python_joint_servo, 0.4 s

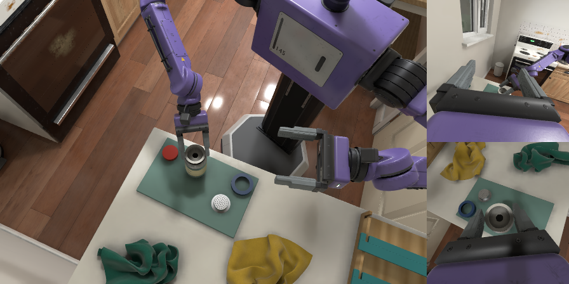R joints 104 52 59 123 51 30 30, 495 -57 158, 44 58 -69, 80 -61 0, 62. L joints 149 97 46 138 121 24 -35, 449 158 439, 57 -82 -7, -82 -57 0, 94. Torso joints 775. Base. Camera 713 192 992, -31 -26 -92, -69 72 3
right.servo_j([1.821, 0.904, 1.027, 2.147, 0.891, 0.526, 0.519])
right.gripper.move(0.062)
left.servo_j([2.604, 1.688, 0.800, 2.416, 2.107, 0.419, -0.604])
left.gripper.move(0.094)
torso.move(0.775)
base.move(0.000, 0.000, 0.000)

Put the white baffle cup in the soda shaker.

right.servo_j([1.771, 0.895, 1.035, 2.134, 0.809, 0.521, 0.565])
right.gripper.move(0.083)
left.servo_j([2.604, 1.689, 0.799, 2.416, 2.108, 0.419, -0.606])
